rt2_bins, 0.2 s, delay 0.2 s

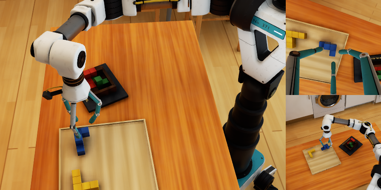R 613 -274 92, 0 0 -100, -79 -62 0, 55, tips 0 -47 201, 23 14 199, -25 14 199. Base. Camera 982 382 1050, -46 -47 -75, -72 70 0

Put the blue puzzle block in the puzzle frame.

0 128 128 121 128 128 128 166 128 128 128 128 128 128 128 128 128 128 128 128
